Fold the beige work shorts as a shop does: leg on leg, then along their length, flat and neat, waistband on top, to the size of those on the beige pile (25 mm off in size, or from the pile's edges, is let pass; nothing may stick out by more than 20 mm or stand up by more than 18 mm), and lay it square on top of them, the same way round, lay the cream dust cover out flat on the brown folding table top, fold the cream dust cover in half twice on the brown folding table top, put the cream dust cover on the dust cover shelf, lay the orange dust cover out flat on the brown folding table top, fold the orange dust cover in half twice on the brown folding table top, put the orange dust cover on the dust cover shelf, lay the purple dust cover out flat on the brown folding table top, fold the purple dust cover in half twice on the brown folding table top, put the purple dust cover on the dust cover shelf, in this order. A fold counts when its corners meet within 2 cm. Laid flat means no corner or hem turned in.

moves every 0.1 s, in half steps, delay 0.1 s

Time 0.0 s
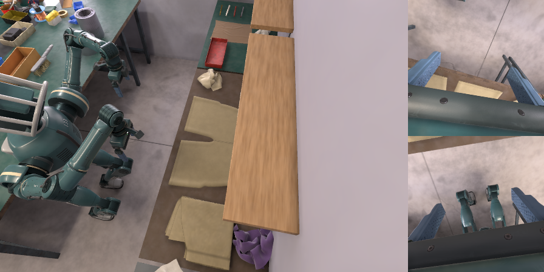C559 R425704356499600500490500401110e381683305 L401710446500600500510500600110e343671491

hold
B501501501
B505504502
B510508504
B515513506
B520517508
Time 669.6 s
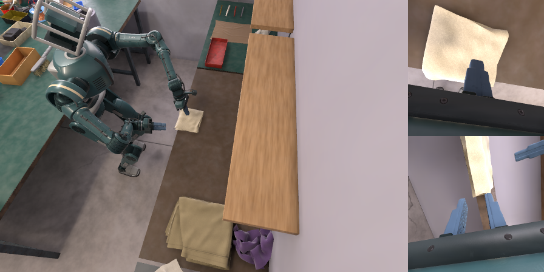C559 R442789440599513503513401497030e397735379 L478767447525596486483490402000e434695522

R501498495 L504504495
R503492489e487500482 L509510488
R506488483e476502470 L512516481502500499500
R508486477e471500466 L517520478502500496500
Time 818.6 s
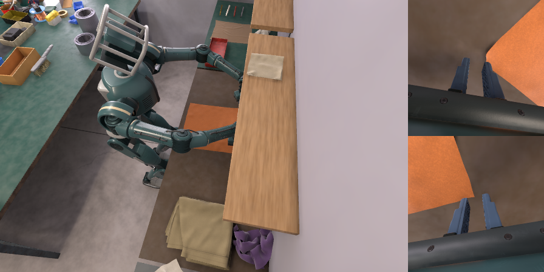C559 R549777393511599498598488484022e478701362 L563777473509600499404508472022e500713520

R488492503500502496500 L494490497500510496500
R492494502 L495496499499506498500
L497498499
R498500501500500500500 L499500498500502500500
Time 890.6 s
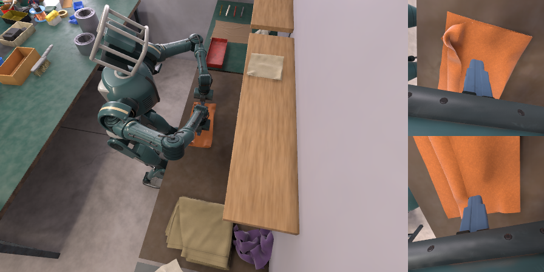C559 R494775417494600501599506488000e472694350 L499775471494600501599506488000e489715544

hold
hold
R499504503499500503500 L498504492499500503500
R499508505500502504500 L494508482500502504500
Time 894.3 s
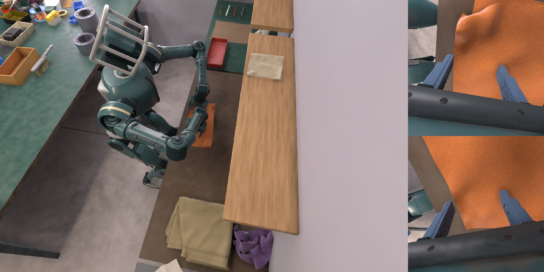C559 R485783422479598503596522484075e474702354 L487783463478598503596522485075e493721535

R494500501
hold
R498502501
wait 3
L500494500
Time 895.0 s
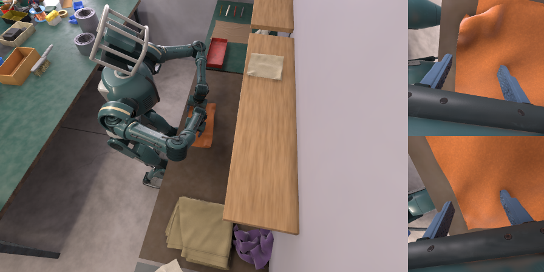C559 R484783422478598503596522484075e474702354 L486783463478597503596522485075e493721536

L503488501
L505480501
L505476501
L505480501
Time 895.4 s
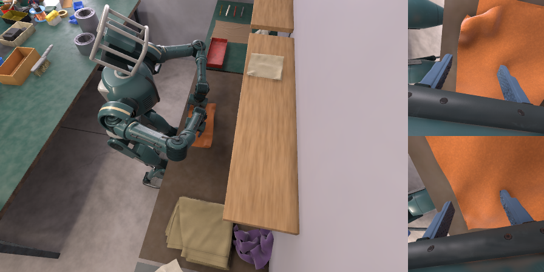C559 R484783422478598503596522484075e474702354 L487779463478597503596523485075e493719536

L503488501
hold
hold
hold
L507496505500500500460
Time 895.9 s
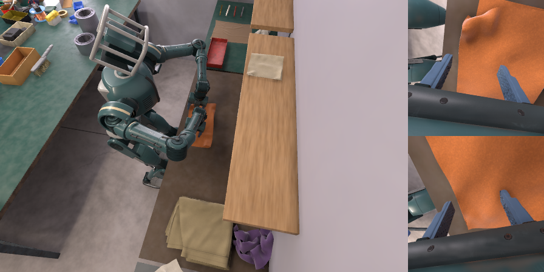C559 R484783422478598503596522484075e474702354 L488777463478597503596523485075e493718536

L515494510499500498460
L523490516500500496460
L529488522499500494460
L530488524498500492460
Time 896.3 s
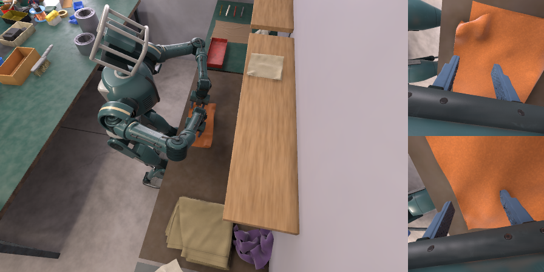C559 R484783422478598503596522484075e474702354 L492775467480598503597520485045e491717540

L532490523499500491460
L534492522499500491464
L534494522499500491500
L536500518498500489500
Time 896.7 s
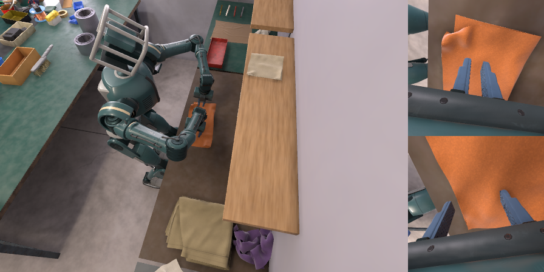C559 R484783422478598503596522484075e474702354 L499774472487599502598513485009e489715544

L537506516498500489500
L530514512498500489500
L521520509498500492500
L514518504499500494500
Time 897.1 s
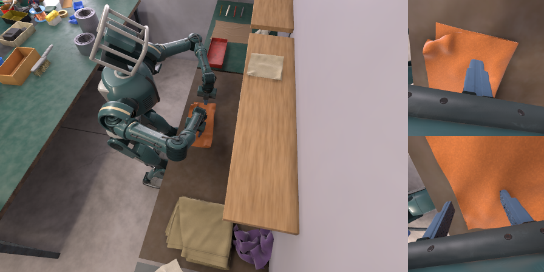C559 R484783422478598503596522484075e474702354 L506776475494600500599506484000e487715546

L510514501
L503508498499500498500
hold
hold
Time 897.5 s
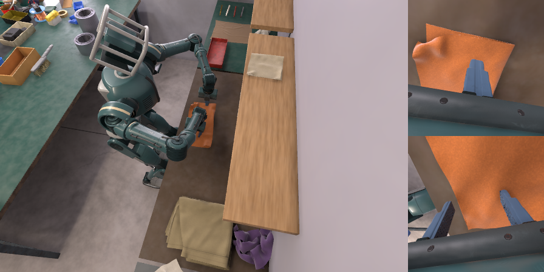C559 R484783422478598503596522484075e474702354 L507778475496600500599504484000e487716546

hold
L498506501
L498516501501500497500
L497526502500500496500
L496530500500500496500
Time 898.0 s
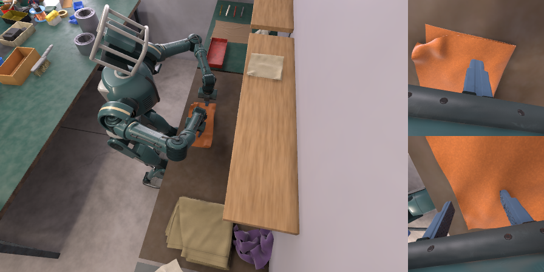C559 R484783422478598503596522484075e474702354 L506780475497600500599503484000e487718547

L496524500500500496500
L497516499
L500508500
hold
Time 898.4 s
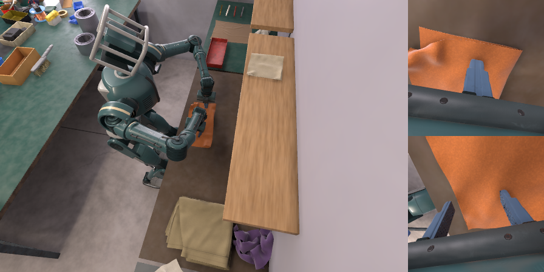C559 R484783422478598503596522484075e474702354 L506785475499600500599501484000e486719547

L500500500
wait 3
L500502500
hold
hold
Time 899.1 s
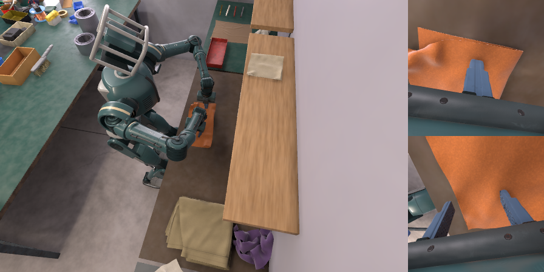C559 R484783422478598503596522484075e474702354 L506785475499600500599501484000e486719547

hold
L502502499
L504502500
L507502500
L510502501
L512502500
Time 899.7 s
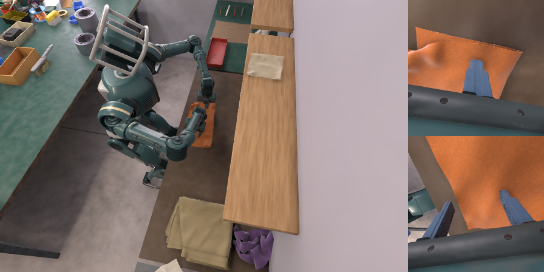C559 R484783422478598503596522484075e474702354 L507786475499600500599501484000e486719547

L512502500
L510502501
L510502501
L510500501
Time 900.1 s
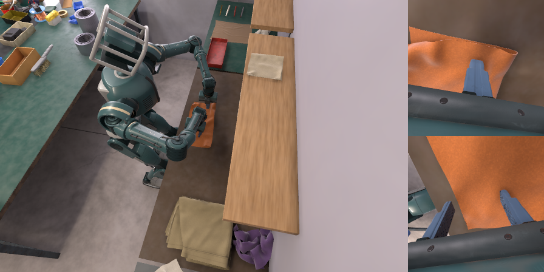C559 R484783422478598503596522484075e474702354 L509785475499600500599501484000e487719546

L512502500
L512502500
L509500499
L509502499
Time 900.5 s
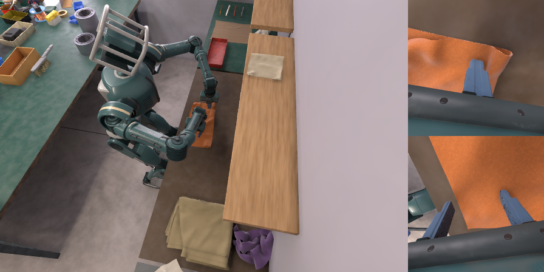C559 R484783422478598503596522484075e474702354 L511785475499600500599501484000e487719545

L510502501
L507502500
hold
hold
